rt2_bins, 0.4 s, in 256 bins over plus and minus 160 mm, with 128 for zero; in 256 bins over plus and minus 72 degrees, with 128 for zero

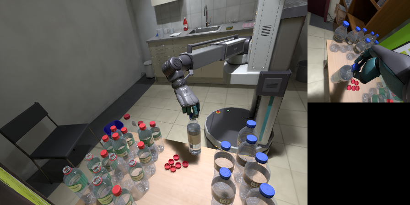R 211 773 978, -1 0 -100, -76 66 1, 21, tips 15 30 121, 25 66 123, 5 66 122, -8 30 74, -17 31 65. Camera 60 1276 1409, 47 -70 -54, -88 -44 -20

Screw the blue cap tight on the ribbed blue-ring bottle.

0 128 127 126 127 127 68 241 128 128 128 128 128 128 128 128 128 128 127 125 128 127 125
